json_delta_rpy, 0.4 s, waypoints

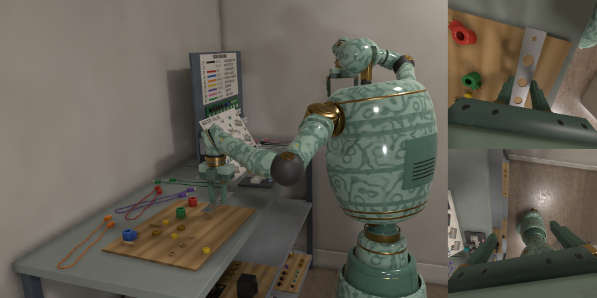R 407 -236 332, 0 0 -100, -57 -82 0, 110. L 216 574 74, 2 1 -100, -84 -54 -2, 33. Base. Camera -852 1180 537, 83 -50 -23, -53 -85 -6

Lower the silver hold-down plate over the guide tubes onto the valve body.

{"right": {"position": {"x": 0.4, "y": 0.0, "z": -0.2}}, "left": {"position": {"x": 84.6, "y": -124.3, "z": 26.1}, "rotation": {"roll": -0.7, "pitch": 0.4, "yaw": 1.3}, "grip": 0.00}, "base": {"forward": 0.1, "left": 0.0, "turn_left": 0.0}}
